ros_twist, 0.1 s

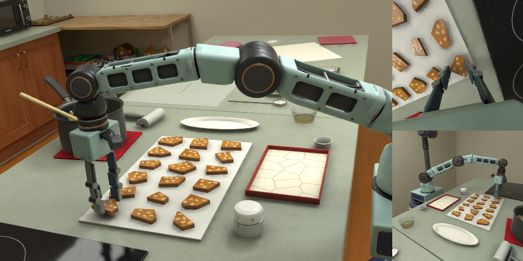R 674 219 45, 0 1 -100, 19 98 1, 45. Base. Camera 130 945 574, 36 -85 -39, -93 -36 -8

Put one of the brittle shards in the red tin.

twist: {linear: {x: -0.111, y: -0.085, z: 0.035}, angular: {x: 0.00, y: -0.01, z: 0.17}}
gripper: {position: 0.041}
cmd_vel: {linear: {x: 0.000, y: 0.000}, angular: {z: 0.00}}
